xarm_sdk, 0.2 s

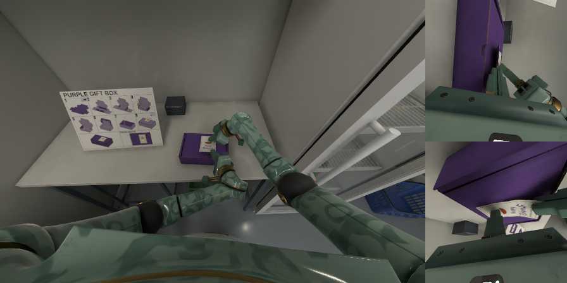R 550 54 947, 19 59 -79, -98 16 -11, 0. L 471 37 947, 85 45 -27, 34 -10 93, 0. Base. Head 5 52. Camera 105 6 1493, 62 6 -78, 9 -100 0
right.set_servo_cartesian([550.5, 54.1, 946.7, -171.9, 37.4, -94.2])
right.set_gripper_position(0)
left.set_servo_cartesian([471.5, 36.9, 947.1, 106.0, -13.7, 113.8])
left.set_gripper_position(2)
base.move(0.0, 0.0, 0.0)
head.move(5.1, 51.6)

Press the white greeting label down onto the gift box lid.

right.set_servo_cartesian([550.4, 55.4, 941.2, -171.9, 37.3, -94.3])
left.set_servo_cartesian([471.3, 36.4, 947.0, 106.1, -13.7, 113.7])
left.set_gripper_position(27)
base.move(0.1, -0.1, 0.0)
head.move(5.2, 51.6)
